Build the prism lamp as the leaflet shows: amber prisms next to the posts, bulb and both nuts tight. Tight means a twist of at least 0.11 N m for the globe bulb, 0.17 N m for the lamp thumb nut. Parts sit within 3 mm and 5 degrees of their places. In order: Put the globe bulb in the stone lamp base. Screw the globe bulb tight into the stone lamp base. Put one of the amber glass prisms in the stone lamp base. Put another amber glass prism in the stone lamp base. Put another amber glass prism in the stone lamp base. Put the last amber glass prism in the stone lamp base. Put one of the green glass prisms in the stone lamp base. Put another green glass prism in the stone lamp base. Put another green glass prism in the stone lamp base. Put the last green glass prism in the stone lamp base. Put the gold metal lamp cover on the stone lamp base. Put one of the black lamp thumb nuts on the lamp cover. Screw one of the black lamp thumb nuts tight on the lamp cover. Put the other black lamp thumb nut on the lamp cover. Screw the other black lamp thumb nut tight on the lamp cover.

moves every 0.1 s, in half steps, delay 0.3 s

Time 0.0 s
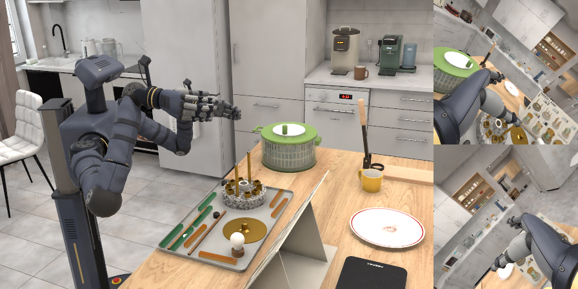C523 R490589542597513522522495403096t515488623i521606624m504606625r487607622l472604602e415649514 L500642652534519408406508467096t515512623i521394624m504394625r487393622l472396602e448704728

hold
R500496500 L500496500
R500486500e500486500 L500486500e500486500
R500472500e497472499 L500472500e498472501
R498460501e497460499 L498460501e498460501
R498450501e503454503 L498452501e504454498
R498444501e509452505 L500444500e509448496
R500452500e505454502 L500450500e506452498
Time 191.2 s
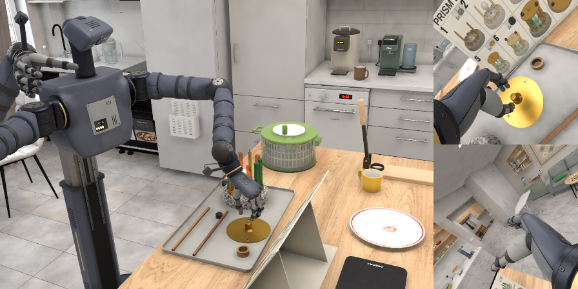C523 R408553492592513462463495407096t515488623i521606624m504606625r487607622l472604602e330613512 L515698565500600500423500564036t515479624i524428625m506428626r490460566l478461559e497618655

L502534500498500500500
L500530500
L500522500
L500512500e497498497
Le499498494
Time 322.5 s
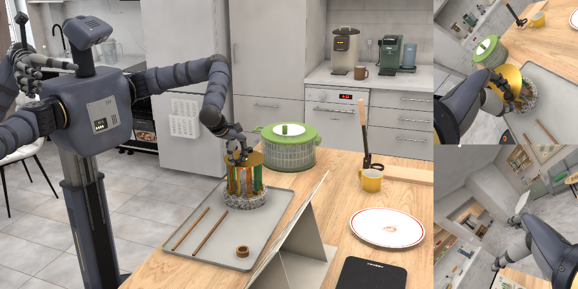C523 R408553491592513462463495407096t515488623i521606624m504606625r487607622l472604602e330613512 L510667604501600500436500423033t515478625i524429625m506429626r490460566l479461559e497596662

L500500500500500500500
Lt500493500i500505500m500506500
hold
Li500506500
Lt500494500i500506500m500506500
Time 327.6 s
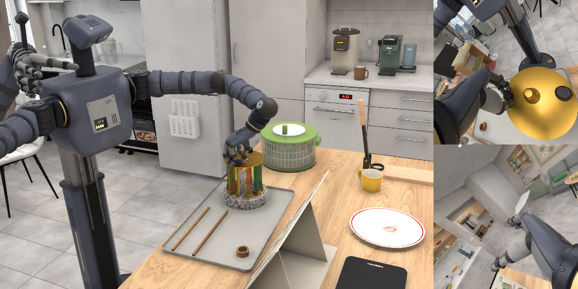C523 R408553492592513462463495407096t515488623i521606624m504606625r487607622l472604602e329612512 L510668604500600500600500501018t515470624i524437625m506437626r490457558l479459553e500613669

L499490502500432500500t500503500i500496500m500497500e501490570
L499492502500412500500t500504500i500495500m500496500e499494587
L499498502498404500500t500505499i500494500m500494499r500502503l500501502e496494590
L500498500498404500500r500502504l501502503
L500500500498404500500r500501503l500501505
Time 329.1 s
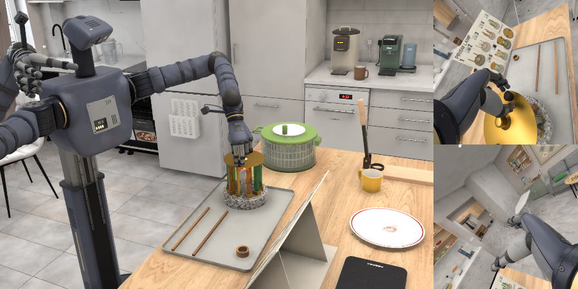C523 R408553491592513462463495407096t515488623i521606624m504606625r487607622l472604602e330612512 L509667604500600500477500597034t515478625i523429625m506429625r490459565l478461560e496603705

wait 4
L500502500t500494500i500505500m500505500
hold
L501500498t500494500i500505500m500505500
Lt500494500i500505500m500505500
Lt500497500i500505500m500505500
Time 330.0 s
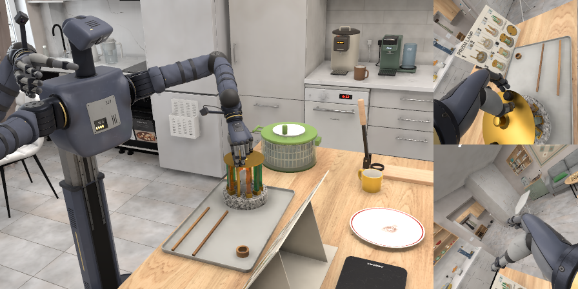C523 R408553492592513462463495407096t515488623i521606624m504606625r487607622l472604602e330612512 L509667604500600500473500596032t515477625i523430625m506430625r490459565l478461560e496603705

Lt500500499i500505500m500505500
Lm500501500
Lt501485496i499505498m500505497l501500499
Lt502472491i498510496m500510495r500500497l501500497
Lt504462485i498515494m499515493
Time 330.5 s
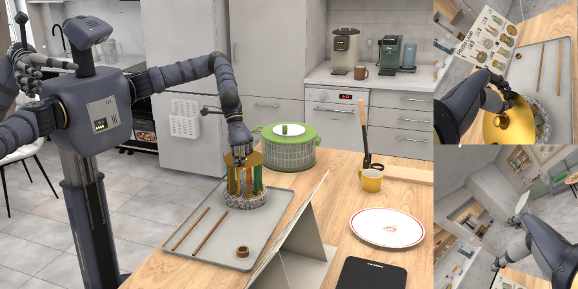C523 R408553492592513462463495407096t515488623i521606624m504606625r487607622l472604602e330612512 L510667604500600500473500596020t515472625i524437626m506437626r490459565l478461560e496603705

Lt504464485m499515493
Lt504466485i498516494r500500497l501500497
Lm500516492
Lr500500497
Lr500500497l500500498
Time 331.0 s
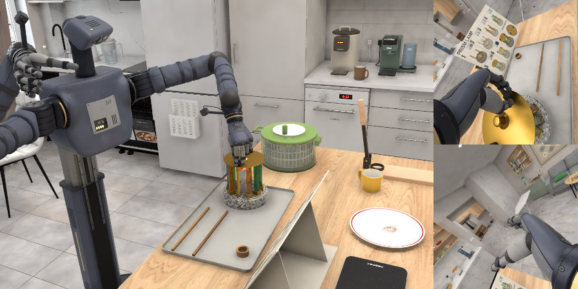C523 R408553492592513462463495407096t515488623i521606624m504606625r487607622l472604602e330612512 L509668604500600501473499596015t516469624i524439625m506438625r490459563l479461557e496603705

hold
hold
L498498499498512500500r499499498l500499498
L498498499498524500500
L498498499500528500500
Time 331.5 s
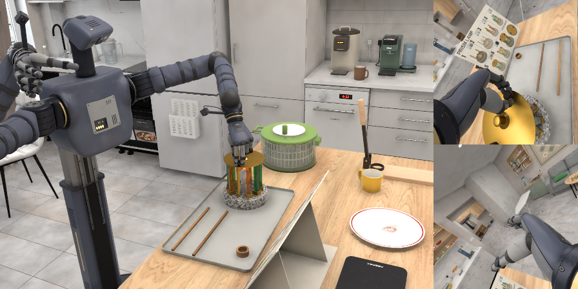C523 R408553492592513462463495407096t515488623i521606624m504606625r487607622l472604602e330612512 L510668604500600501473499596015t516469624i525439625m507438625r491460558l479461553e496603705

L498498499500528500500e501502498
L498498499500528500500r500498499l500499499
L498498499500528500500
L498498499498530500500
L498498499498530500500
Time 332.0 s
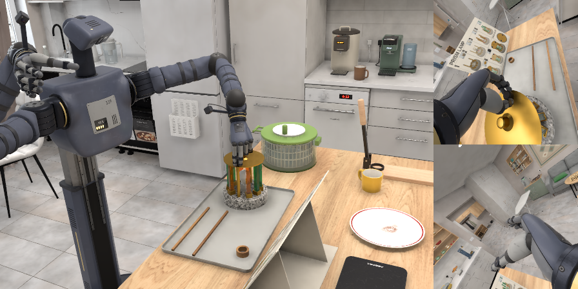C523 R408553492592513462463495407096t515488623i521606624m504606625r487607622l472604602e330612512 L510668604500600500494500600015t516469624i525439625m507438625r490459557l479460552e496604705

L498498500500528500500
L498498500500528500500
L498498499500528500500
L498498500500526500500
L498498500500516500500
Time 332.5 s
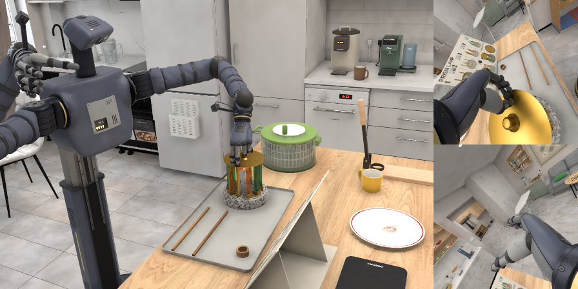C523 R408553492592513462463495407096t515488623i521606624m504606625r487607622l472604602e330612512 L510668604500600500521500598015t517469624i525439625m507438625r490457556l478459551e497607703

L498498500500506500500
hold
hold
L498498500500508500500e501496496
L496498501500516500500e502496491
L496498501500520500500
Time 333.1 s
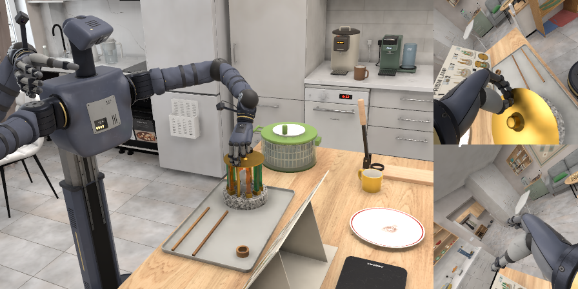C523 R408553491592513462463495407096t515488623i521606624m504606625r487607622l472604602e330612512 L510668604500600500535500594015t517469624i525439625m507438625r490457556l478459551e498609700

L498498500500518500500
L498498500498512500500
hold
L496496501t501467485i496517493l500499500
hold
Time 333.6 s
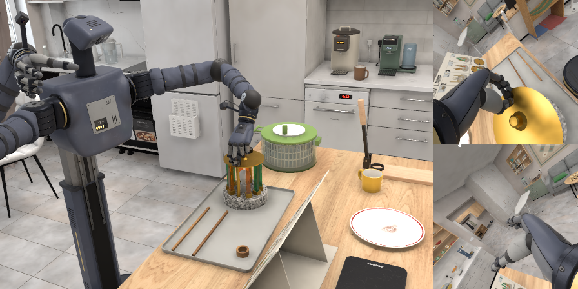C523 R408553491592513462463495407096t515488623i521606624m504606625r487607622l472604602e330612512 L510668604500600500546500589015t517469624i525439625m507438625r490457556l478459551e499609698

hold
L498496500500508500500
L498496500500516500500
L498496500500518500500t500468486
L496496501500518500500
hold
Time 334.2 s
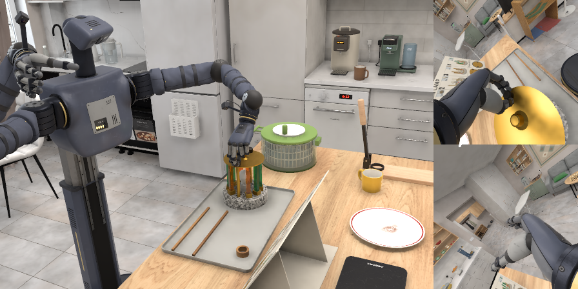C523 R408553491592513462463495407096t515488623i521606624m504606625r487607622l472604602e330612512 L510668604500600500551500586015t518468624i524438625m507438625r490457556l478458551e499609697

L498496500500504500500
hold
hold
L496496501500508500500
L496496501500516500500
L498498500500520500500
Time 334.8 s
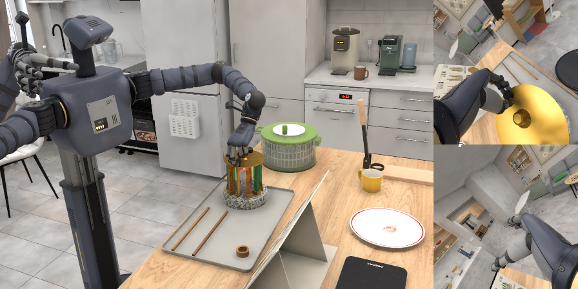C523 R408553491592513462463495407096t515488623i521606624m504606625r487607622l472604602e330612512 L510668604500600500559500580015t518468624i524438625m507438625r490457556l478458551e499610694

L497496503500518500500
L497496503498512500500
Lt498468486
hold
hold
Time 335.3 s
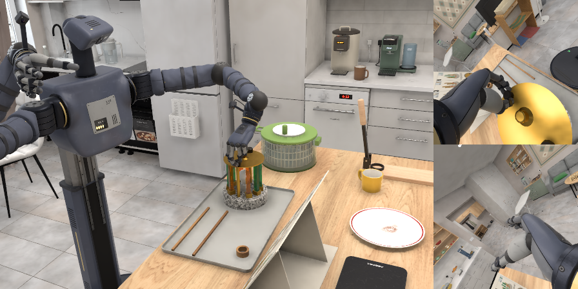C523 R408553491592513462463495407096t515488623i521606624m504606625r487607622l472604602e330612512 L510668604501600500569499573015t518468624i524438625m507438625r490457556l478458551e500611692

L496496501502508500500
L499496502502516500500
L499496502500520500500e502498483
L497496503498518500500
L497496503500512502500
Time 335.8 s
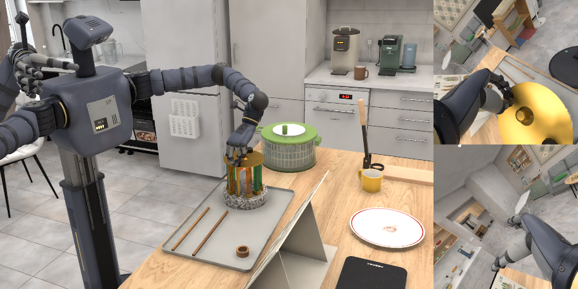C523 R408553491592513462463495407096t515488623i521606624m504606625r487607622l472604602e330612512 L510668604500600500572500570015t517469624i524438625m507438625r490457556l478458551e500611691

hold
L499496502500502500500
hold
hold
L497496503500508500500
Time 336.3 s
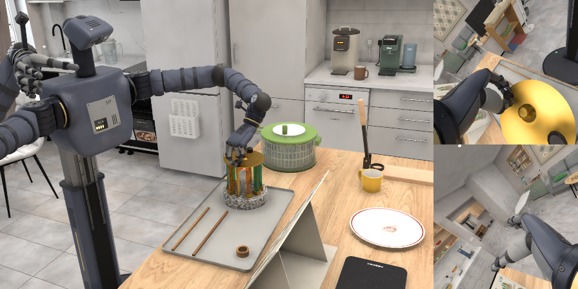C523 R408553491592513462463495407096t515488623i521606624m504606625r487607622l472604602e330612512 L510668604500600500579500561015t517468624i524438625m507438625r490457556l478458551e500611687

L497496503500516500500
L499496502500520500500
L499496502500518500500t497468486
L497496505500512500500
hold
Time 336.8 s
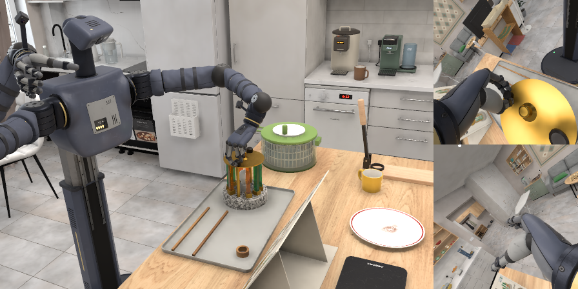C523 R408553491592513462463495407096t515488623i521606624m504606625r487607622l472604602e330612512 L510668604500600500582500557015t517468624i524438625m507438625r490457556l478458551e500611686

hold
hold
L499496504500510500500
L499496504500518500500
L499498504500520500500t496469486e501494479
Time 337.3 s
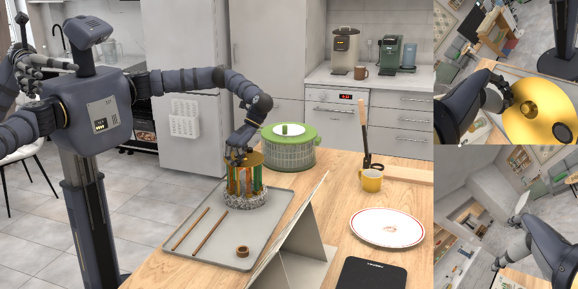C523 R408553491592513462463495407096t515488623i521606624m504606625r487607622l472604602e330612512 L510668604500600500587500550015t518468624i524438625m507438625r490457556l478458551e501612684

L499498504500518502500
L499496504500512502500
hold
hold
hold
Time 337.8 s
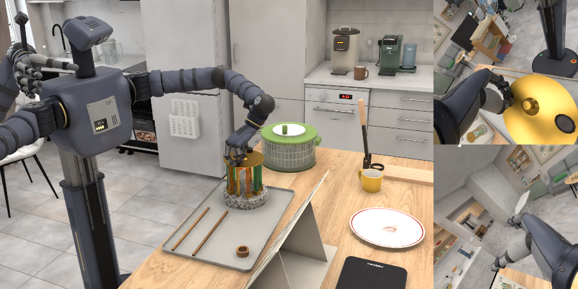C523 R408553491592513462463495407096t515488623i521606624m504606625r487607622l472604602e330613512 L510668604500600500593500538015t518468624i524438625m507438625r490457556l478458551e501611680

L499496504500510500500t495469486m499515493
L499496504500518500500
L499496504500520500500
L499496504500520500500
Lt494469487
hold
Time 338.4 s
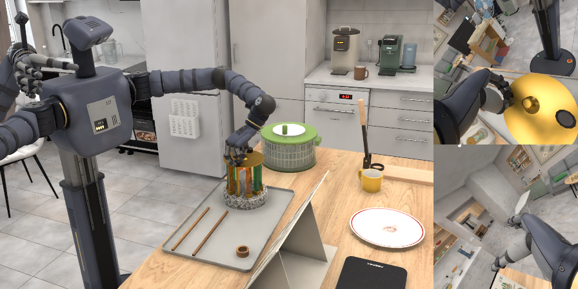C523 R408553491592513462463495407096t515488623i521606624m504606625r487607622l472604602e330613512 L510668604500600500595500532015t518468624i524438625m506438625r490457556l478458551e501612678

hold
Lt496484495i499509497m500508497
Lt500500499i500500501m500501500
Lt500501500i500498500m500499500
L499498504500502500500t500503500i500497500m500497500
Lt499503500i500497499m500496499
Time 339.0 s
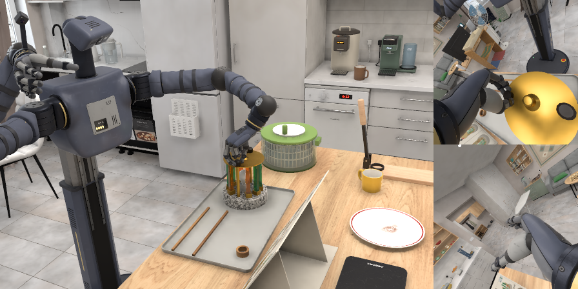C523 R408553491592513462463495407096t515488623i521606624m504606625r487607622l472604602e330613512 L510668604500600500597500524016t518469625i524438625m506438625r490457556l478458551e501612676

Lt498508500i500493500m500492500r500501502l500501501
Lt498507500m501492500r500503503l501502505
Lt498504500m501495500r500502506l500501503
Lt498501500m501499500r500501504l501502506
Lm500501500
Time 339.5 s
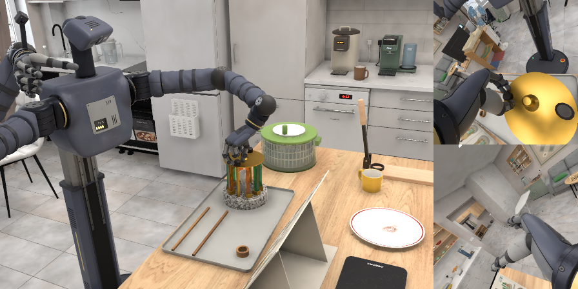C523 R408553492592513462463495407096t515488623i521606624m504606625r487607622l472604602e330613512 L509667605500600500597500523029t518475625i524431626m506431625r490458557l478458551e501612676

L500490500r500500502
L500470502r500500502l500500502
L501456504498490500500r500500502
L501456510495470505500r500500502e500482541
L500464516492454508500r500500502e498488566
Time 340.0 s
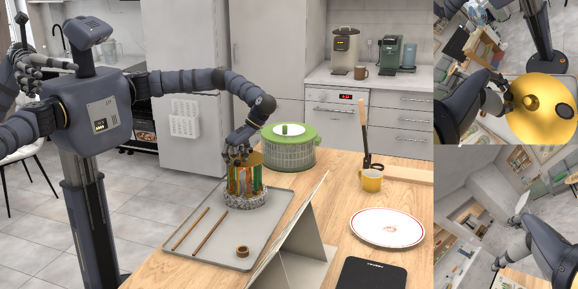C523 R408553492592513462463495407096t515488623i521606624m504606625r487607622l472604602e330613512 L510666605500600500597500523034t515478625i524429626m506429625r490460562l479461558e501612676

L502474522490442511500r500500502e493496586
L501482518492452510500
L501492510495476505500
hold
hold
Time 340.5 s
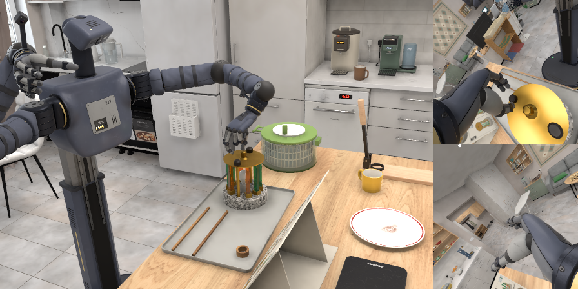C523 R408553492592513462463495407096t515488623i521606624m504606625r487607622l472604602e330613512 L510657608495600494583508556034t515478625i524429626m506429625r490460565l478461559e500608689

hold
hold
hold
L499500504
hold
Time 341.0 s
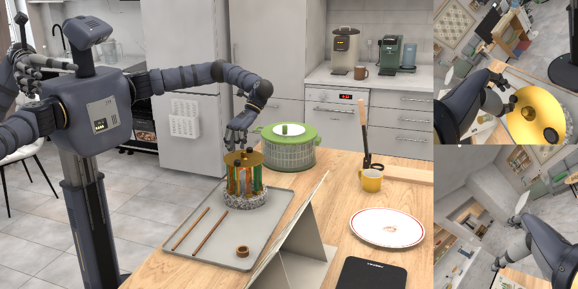C523 R408553491592513462463495407096t515488623i521606624m504606625r487607622l472604602e330613512 L510656608494600492579509560034t515478625i524429626m506429625r490460566l478461559e499609694

L500500500
hold
hold
L501492510495474505500t500503500i500497500m500496500
L501484518492446508500t500512500i500488500m500488500
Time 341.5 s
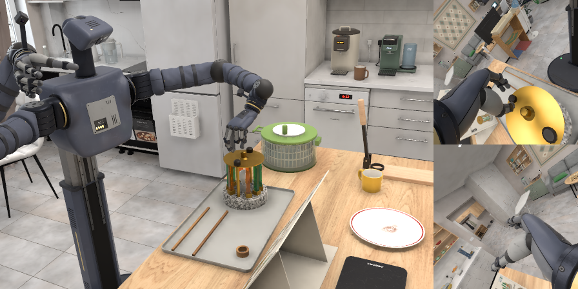C523 R408553491592513462463495407096t515488623i521606624m504606625r487607622l472604602e330613512 L510656609494600492579509560034t515478625i524429626m506429625r490460566l478461559e499609694

L501480527488436509500t500520500i500480500m500480500
L498478525485436508500t500525500i500475500m500475500e466500593
L498480523485436508500t500522499i499479499m500476500e462498586
L497482521487436505500t500516498
L499484521486436503500i500493498
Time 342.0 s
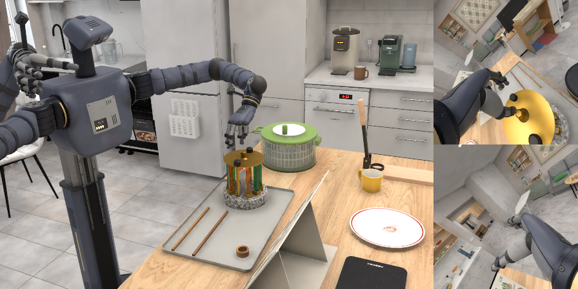C523 R408553492592513462463495407096t515488623i521606624m504606625r487607622l472604602e330613512 L510653612493598483552518584063t515492625i524413626m506414626r490460566l478461559e496610707

L497482521486436501500
L497482521485440500500
L497482519485444500500i500499500
L496484517485444500500
L496486516487444499500
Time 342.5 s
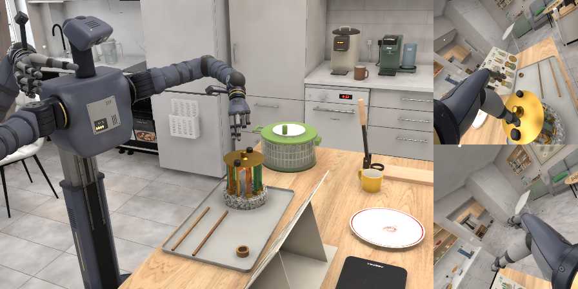C523 R408553492592513462463495407096t515488623i521606624m504606625r487607622l472604602e330613512 L510648618506595469492531595096t515512623i524394624m506394626r490460566l478461559e483611731

L497486513487454499500
L501490510491466498500
L501494506496480499500
hold
hold
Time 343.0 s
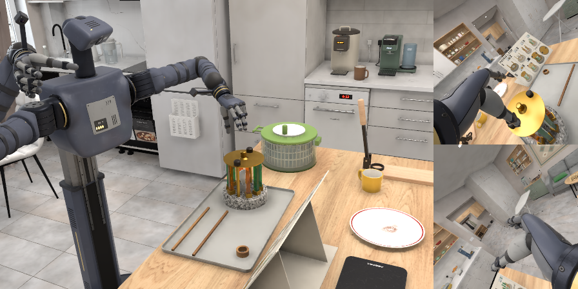C523 R408553491592513462463495407096t515488623i521606624m504606625r487607622l472604602e330613512 L509644621521591464456541580096t515512623i524394624m506394626r490460566l478461559e477613737

hold
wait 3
L500500498
hold
hold
hold
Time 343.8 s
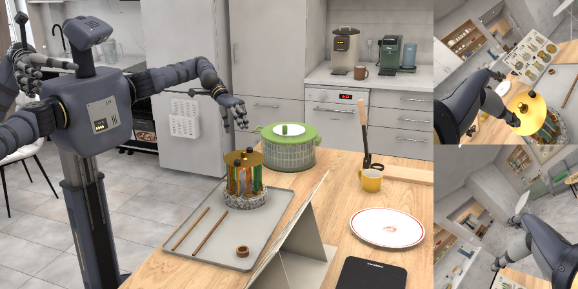C523 R408553492592513462463495407096t515488623i521606624m504606625r487607622l472604602e330613512 L510644622523591465451542576096t515512623i524394624m506394626r490460566l478461559e477613738

hold
hold
hold
hold
hold
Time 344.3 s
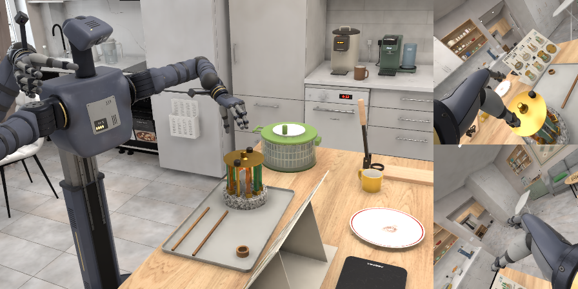C523 R408553492592513462463495407096t515488623i521606624m504606625r487607622l472604602e330613512 L509644621523591465451542577096t515512623i524394624m506394626r490460566l478461559e477613737

hold
hold
hold
hold
hold
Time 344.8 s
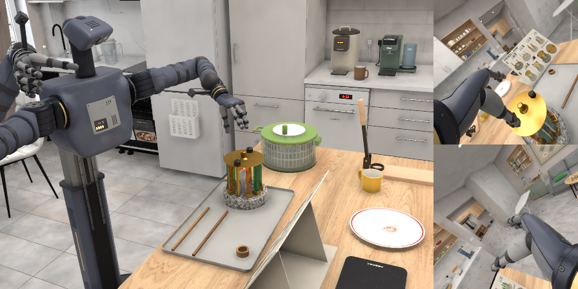C523 R408553492592513462463495407096t515488623i521606624m504606625r487607622l472604602e330613512 L510644621523591465451542577096t515512623i524394624m506394626r490460566l478461559e477613737

done
